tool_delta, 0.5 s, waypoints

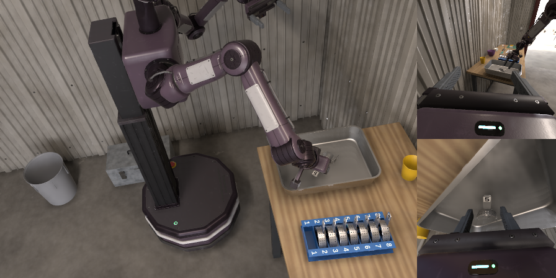R 207 1089 784, 33 86 40, -84 7 54, 58. L 128 853 1318, 49 7 -87, -87 8 -49, 110. Camera 1140, -11 75 65, 99 14 0

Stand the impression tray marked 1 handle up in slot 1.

R473481422521489437512 L500500500500500500500
